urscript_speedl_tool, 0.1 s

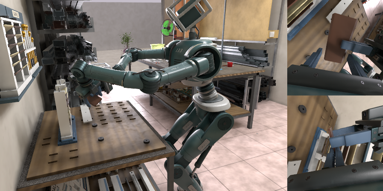R -275 314 1037, -60 48 -64, -9 -83 -54, 4. L -259 324 1000, 9 84 54, 60 -48 65, 74. Base. Camera 532, -1 30 95, 100 3 0

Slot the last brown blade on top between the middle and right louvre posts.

speedl(in_tool([0.000, 0.000, 0.000, 0.00, 0.00, 0.00]), a=5) # right
rq_move(255) # right
speedl(in_tool([-0.006, -0.010, -0.019, 0.00, 0.00, 0.00]), a=5) # left
rq_move(85) # left
set_base([0.000, 0.000, 0.00])
